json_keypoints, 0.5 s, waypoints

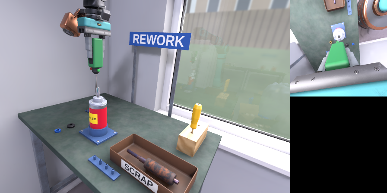R 541 427 1122, 0 0 -100, -91 -42 0, 42. Camera 415 -178 1168, 49 81 -32, 87 -49 9
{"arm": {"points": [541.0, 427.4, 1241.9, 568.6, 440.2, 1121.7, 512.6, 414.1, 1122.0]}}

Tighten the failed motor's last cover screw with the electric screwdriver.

{"arm": {"points": [567.9, 416.8, 1222.1, 591.1, 427.6, 1102.1, 544.2, 405.7, 1102.2]}}
